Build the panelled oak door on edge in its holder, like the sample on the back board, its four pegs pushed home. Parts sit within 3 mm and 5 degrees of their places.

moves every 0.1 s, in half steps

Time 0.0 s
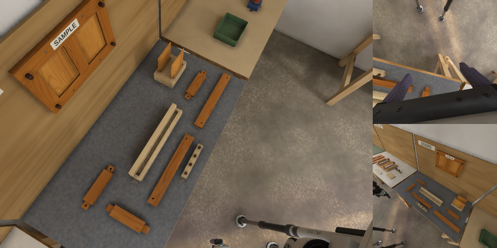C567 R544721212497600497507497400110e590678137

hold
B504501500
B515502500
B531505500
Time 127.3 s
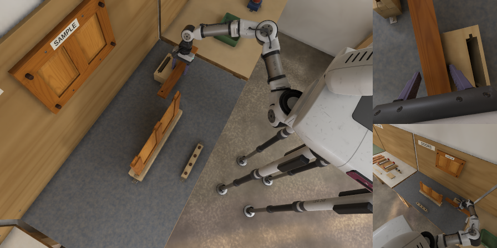C567 R512765439485594471411500546066e603678433

hold
hold
hold
R500482500
R500464500500500502490e520500504
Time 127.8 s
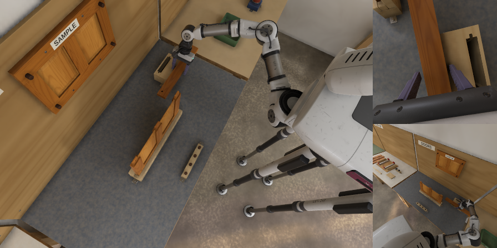C567 R512764439485594470411500546066e603678433

R500460500504500514500e546504511
R502472500507498526500e568512518
R504486500509498532500e580518518
R508494498509498536500e586526518
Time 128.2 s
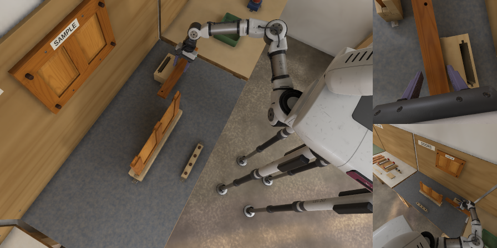C567 R512758439471592475412484545056e615680436

R510500496511498536500e588536516
R512500496513498536500e586540512
R512502494513498536500
R514502494513500534500
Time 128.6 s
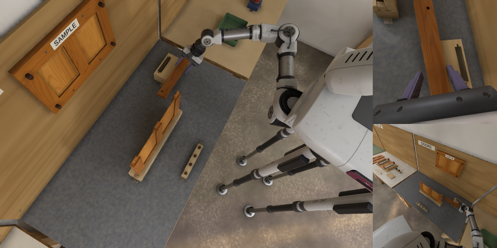C567 R514758438448583482419459541056e632687439

R514504496513500534500
R516504496515500534500e560512491
R516506496515500534500e554504489
R516504496517500532500e546494487
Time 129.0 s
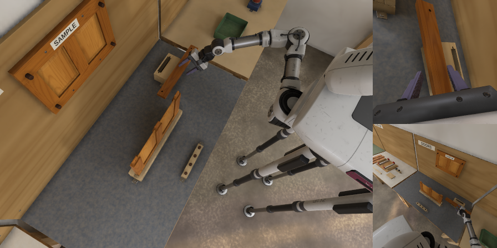C567 R518758438429570490432436536056e645689437

R514504496515502530500e534496489
R512504498513502526500e530506493
R510504494513500524500e542542497
R510506492515500526500e564614497
